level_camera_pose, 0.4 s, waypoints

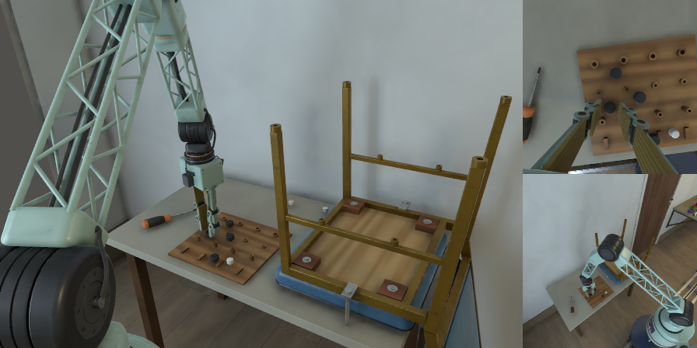R -213 751 1160, 0 100 0, 66 0 -75, 39. Base. Camera 803, -2 44 90, 100 6 0
R447688540500600500566500425039 B500500500

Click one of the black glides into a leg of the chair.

R447690540500600500566500425039
